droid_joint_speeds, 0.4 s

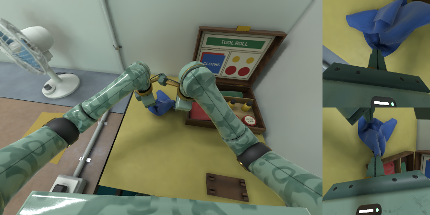R joints 43 8 -41 113 80 -146 24, 481 -51 910, 36 11 -93, 93 -10 35, 2. L joints 52 17 -51 95 81 -118 23, 519 69 846, 19 -14 -97, -93 -35 -13, 1. Torso joints 303. Base. Head 3 54. Camera 153 4 1328, 58 3 -81, 5 -100 0

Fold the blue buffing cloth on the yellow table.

[0.26, 0.02, -0.17, -0.07, 0.16, -0.09, 0.36, 0.96, 0.09, 0.22, 0.03, 0.35, 0.10, -0.16, -0.21, 1.00, 0.000, 0.000, 0.000, 0.000, 0.00, 0.00]
